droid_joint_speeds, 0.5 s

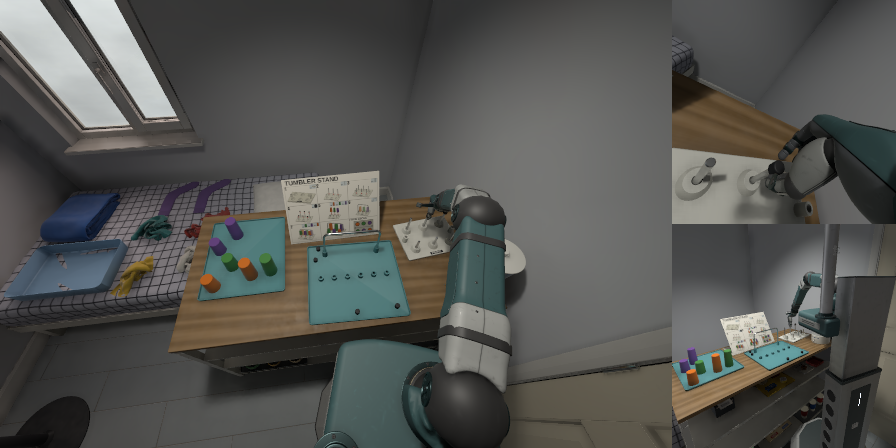R joints 8 75 60 8 0, 782 -84 118, 0 0 -100, 99 -14 0, 15, tips 15 26 125, 16 68 126, 6 43 74. Torso joints 815. Base. Camera 13 188 959, 60 12 -79, 20 -98 0

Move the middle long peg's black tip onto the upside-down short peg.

[0.00, 0.01, 0.00, 0.00, 0.00, 0.93, 0.001, 0.012, 0.000, 0.000, -0.013, 0.000, 0.000, 0.000, 0.000, 0.000, 0.000, 0.000, 0.000]
